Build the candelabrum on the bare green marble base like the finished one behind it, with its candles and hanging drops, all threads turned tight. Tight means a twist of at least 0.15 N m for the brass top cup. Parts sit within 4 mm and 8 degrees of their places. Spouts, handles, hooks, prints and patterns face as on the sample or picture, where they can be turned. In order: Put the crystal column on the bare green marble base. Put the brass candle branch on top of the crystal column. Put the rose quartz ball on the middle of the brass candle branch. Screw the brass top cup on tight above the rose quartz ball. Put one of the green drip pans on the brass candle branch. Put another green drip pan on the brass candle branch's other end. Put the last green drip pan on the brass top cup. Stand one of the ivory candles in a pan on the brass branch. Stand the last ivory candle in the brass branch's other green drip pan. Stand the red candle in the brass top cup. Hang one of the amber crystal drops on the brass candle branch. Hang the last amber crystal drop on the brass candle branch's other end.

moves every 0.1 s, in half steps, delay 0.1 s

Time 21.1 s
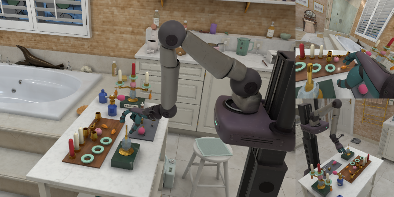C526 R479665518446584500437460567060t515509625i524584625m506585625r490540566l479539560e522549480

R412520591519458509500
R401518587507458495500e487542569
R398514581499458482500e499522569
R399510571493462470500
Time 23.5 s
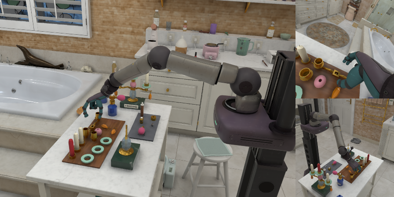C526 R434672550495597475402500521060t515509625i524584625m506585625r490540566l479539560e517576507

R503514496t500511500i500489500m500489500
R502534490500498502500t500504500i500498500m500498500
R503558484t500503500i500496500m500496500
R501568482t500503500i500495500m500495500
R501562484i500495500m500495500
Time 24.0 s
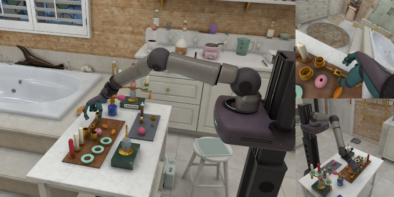C526 R434677548495597475402500520050t515515625i524580625m506580626r490540566l479539560e517579508

R500546488i500495500m500495500
R499526494i500499500
R501512496t500506499i500496500m500496499r500500499l500501499
R502504498t500502500i500499500m500498500r500499500l500501500
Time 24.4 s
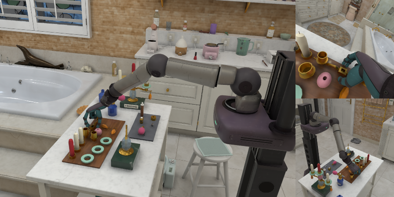C526 R434686546495597475402500520040t515518625i524574625m506574626r490540566l479539560e516585508

Rm501500500
Ri500502500m500501500r500500501l500500501
Ri500501500m500501500
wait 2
Rt500506500i500495500m500495500
R502500498
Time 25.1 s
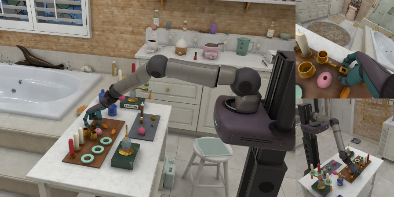C526 R434687546495597475402500520038t515520625i524573625m506573625r490540566l478539560e516586508

Rt500506500i500495500m500495500
Rt500505500i500495500m500495500
Rt500505500i500495500m500495500
Rt499505500i500494500m500495500
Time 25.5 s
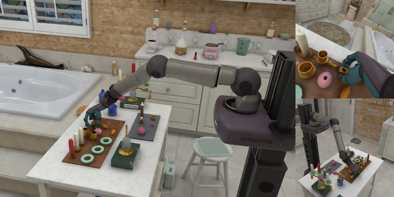C526 R434687546495597475402500520025t516527625i524567626m506567625r490540566l478539560e516586508

Rt499505500i500494500m500495500
Rt500503499i499498499m500498499
Rt501511496i499495498m500495497r500500498l501500498
R504496501t502518494i498492497m500492496r500500497
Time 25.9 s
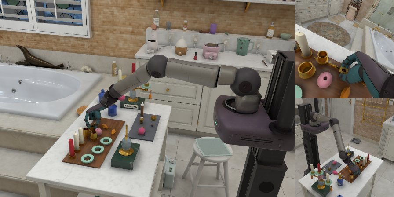C526 R433687546494597475402500520019t515530625i524564626m506564626r490540566l478539560e516586508

R502482500t502520493i499490497m500490496l501500497
R504464501r500500497
R506442499i499489497m499490496r500500497l501500497
R514428498r500500497
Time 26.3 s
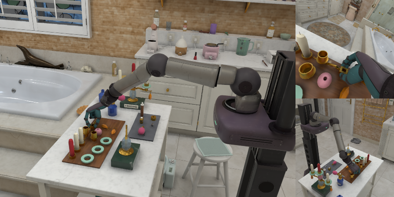C526 R434684546495597475402500520017t515532624i524563625m507564625r490540563l479539557e516584508

R535418494i498490497r500500497l500500498
R563414488r500500497l500500498
R585412475
R597410463r500501497l500501498
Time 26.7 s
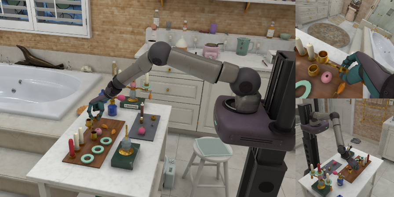C526 R440671545494597475402499520017t515532624i524563626m506563625r490540559l479540554e517571504

R600414447
R598416435
R594424420r500501499l500501499
R588428409
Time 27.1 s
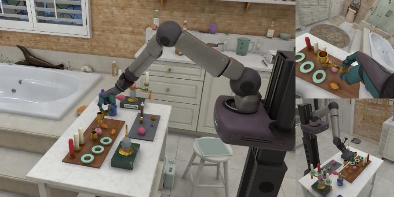C526 R456657536494597475402499520017t515532624i524563626m506563625r490541557l479541552e523549497

R579436397
R572442390r499501499l500501499
R567448383
R562452380
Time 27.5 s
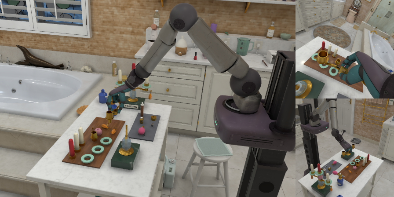C526 R469647519494597475402499520017t515532624i524563626m506563625r490542556l478542551e534532487

R560456378
R556458379
R550464391
R543474410
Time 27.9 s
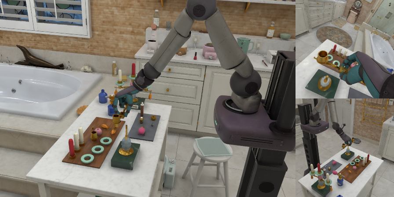C526 R478640499494597475402499520017t515532624i524563626m506563625r490542556l478542551e546520477

R530494442
R517512468
R508518489
R505512497
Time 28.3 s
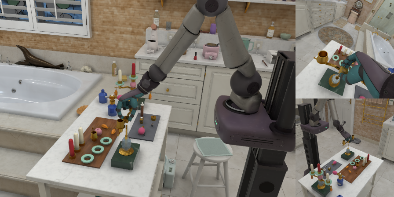C526 R483639488494597475402500520017t515532624i524563626m506563625r490542556l478542551e552516472

hold
R504498501
hold
hold
hold
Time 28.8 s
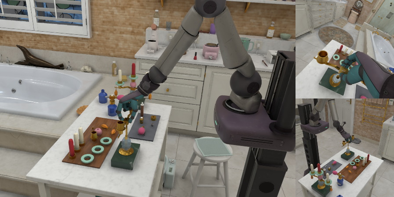C526 R483640488495597475402500520017t515532624i524563626m506563625r490542556l478542551e552517472

hold
R501498504
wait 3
R504504503500500502500
R505512505502500502500
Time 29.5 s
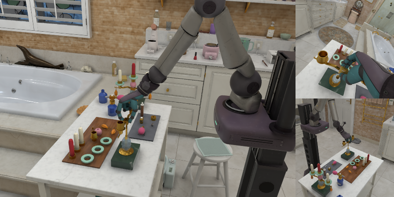C526 R483640488495597475402500520017t515532624i524563626m506563625r490542556l478542551e552517472

R505518505502500502500
R503518505
R504516503
R502514502
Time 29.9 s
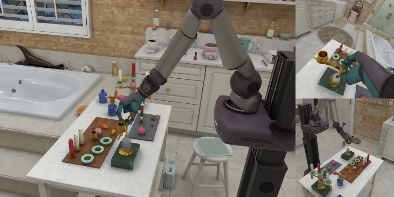C526 R483643489494597475402499520017t515532624i524563626m506563625r490542556l478542551e548519470

R504510503
hold
hold
hold
